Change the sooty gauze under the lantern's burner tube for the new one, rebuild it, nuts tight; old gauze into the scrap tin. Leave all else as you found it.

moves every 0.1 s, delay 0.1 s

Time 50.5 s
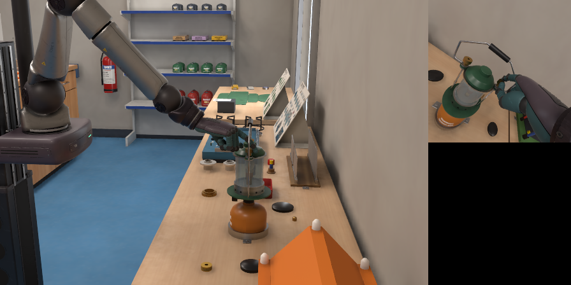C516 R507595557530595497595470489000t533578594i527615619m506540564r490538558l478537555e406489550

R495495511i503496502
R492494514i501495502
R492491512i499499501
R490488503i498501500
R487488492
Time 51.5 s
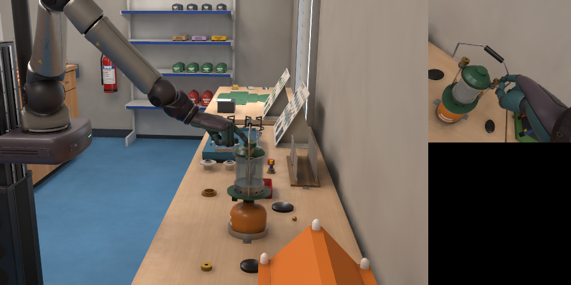C516 R504592554529596497595470490000t533578594i530611621m506540564r490538558l478537555e401487549

R505511513
R504508512i501496501
R503505510i502495502
R504500506i502495502
R504496504i502492504
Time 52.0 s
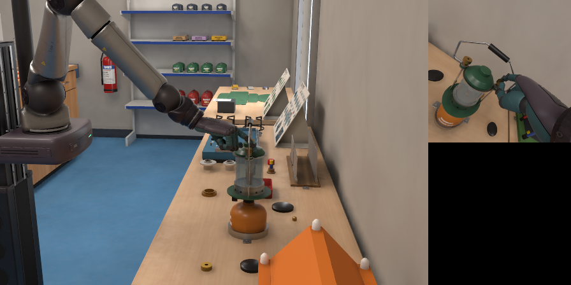C516 R507595556530595497595470489000t533578594i528615619m506540564r490538558l478537555e406489550

R500495507i501494503
R494496512i500493503
R492495515
R492491512
R490488502i500499500
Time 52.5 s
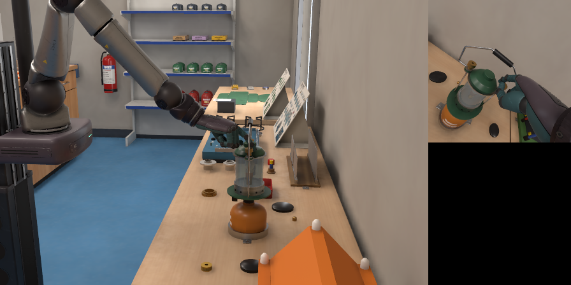C516 R507594560529596497595471490000t533578594i530608622m506540564r490538558l478537555e406487553

R487487494i500503499
R488490492
Ri499503499
hold
hold
